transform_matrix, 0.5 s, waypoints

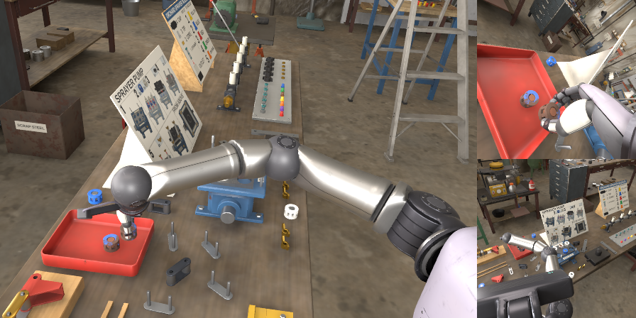R 585 -384 67, 0 0 -100, 2 -100 0, 27, tips 13 18 104, 20 58 105, 5 58 105, -8 36 46. Base. Camera 560 324 677, -23 -82 -52, -97 22 8
matrix: 1.000 0.022 0.000 0.585 0.022 -1.000 0.002 -0.384 0.000 -0.002 -1.000 0.067; gripper: 0.027; thumb: 0.013 0.018 0.104; index: 0.020 0.058 0.105; middle: 0.005 0.058 0.105; ring: -0.008 0.036 0.046
base: 0.000 0.000 0.000

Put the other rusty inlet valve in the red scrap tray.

matrix: 1.000 0.022 0.000 0.583 0.022 -1.000 0.001 -0.385 0.000 -0.001 -1.000 0.028; gripper: 0.012; thumb: 0.014 0.034 0.101; index: 0.019 0.051 0.104; middle: 0.005 0.050 0.102
